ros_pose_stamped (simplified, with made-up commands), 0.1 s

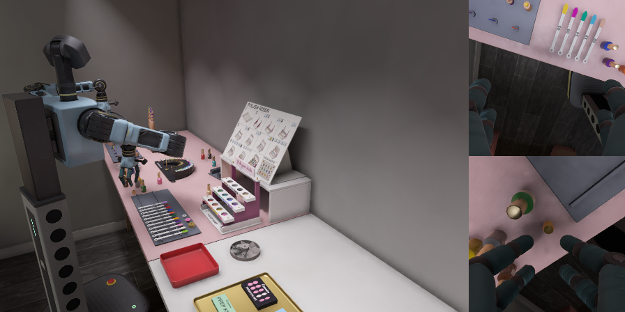R 265 19 824, -5 7 -100, -83 -55 1, 26, tips 19 -21 131, 19 21 131, -19 22 131, -19 -21 131. L 356 422 1016, 0 0 -100, 0 -100 0, 112, tips 19 66 131, 19 -66 131, -19 -66 131, -19 66 131. Base. Camera -388 -1362 1458, 66 67 -33, 71 -70 -1
right_pose: {position: {x: 0.2651, y: 0.0191, z: 0.8244}, orientation: {x: -0.880, y: 0.472, z: 0.038, w: 0.016}}
right_gripper: {position: 0.0263}
right_thumb: {thumb_x: 0.0188, thumb_y: -0.0212, thumb_z: 0.1311}
right_index: {index_x: 0.0186, index_y: 0.0214, index_z: 0.1306}
right_middle: {middle_x: -0.0186, middle_y: 0.0216, middle_z: 0.1308}
right_ring: {ring_x: -0.0186, ring_y: -0.0214, ring_z: 0.1309}
left_pose: {position: {x: 0.3557, y: 0.4222, z: 1.0160}, orientation: {x: 1.000, y: 0.000, z: -0.001, w: 0.001}}
left_gripper: {position: 0.1117}
left_thumb: {thumb_x: 0.0186, thumb_y: 0.0661, thumb_z: 0.1310}
left_index: {index_x: 0.0186, index_y: -0.0662, index_z: 0.1310}
left_middle: {middle_x: -0.0186, middle_y: -0.0661, middle_z: 0.1310}
left_ring: {ring_x: -0.0186, ring_y: 0.0661, ring_z: 0.1310}
base: {forward: 0.0000, left: 0.0000, turn_left: 0.000}

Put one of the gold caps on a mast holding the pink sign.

right_pose: {position: {x: 0.2647, y: 0.0201, z: 0.8094}, orientation: {x: -0.882, y: 0.470, z: 0.038, w: 0.020}}
right_gripper: {position: 0.0266}
right_thumb: {thumb_x: 0.0189, thumb_y: -0.0208, thumb_z: 0.1303}
right_index: {index_x: 0.0186, index_y: 0.0210, index_z: 0.1305}
right_middle: {middle_x: -0.0186, middle_y: 0.0212, middle_z: 0.1307}
right_ring: {ring_x: -0.0186, ring_y: -0.0210, ring_z: 0.1308}
left_pose: {position: {x: 0.3559, y: 0.4220, z: 1.0160}, orientation: {x: 1.000, y: 0.000, z: -0.001, w: 0.000}}
